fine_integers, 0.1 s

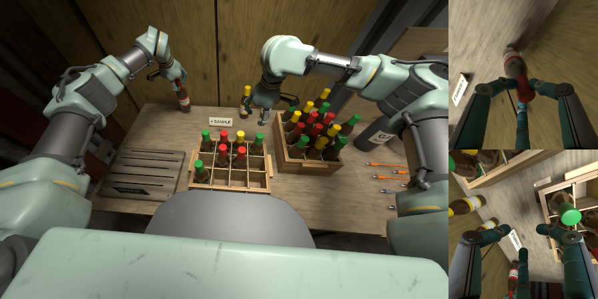R 548 -93 232, 23 2 -97, -63 77 -13, 50, tips 0 -33 146, 29 17 146, -28 17 146. L 763 282 212, 48 4 -88, 35 91 24, 22, tips 0 19 146, 16 -10 145, -15 -11 145. Base. Camera 102 7 627, 57 4 -82, 7 -100 0
54779,-9312,23172,-9981,27387,-915,4965,0,-3260,14621,2879,1684,14636,-2801,1652,14609,76337,28158,21192,5625,25975,2017,2160,0,1923,14606,1616,-990,14496,-1481,-1060,14492,0,0,0

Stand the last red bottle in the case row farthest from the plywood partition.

61156,-12092,22405,-9099,26440,-1294,4990,0,-3232,14630,2895,1670,14659,-2807,1624,14641,74441,27996,28568,5733,26482,1835,653,0,-975,12806,-1485,912,12098,1524,1031,11990,-9,-9,0
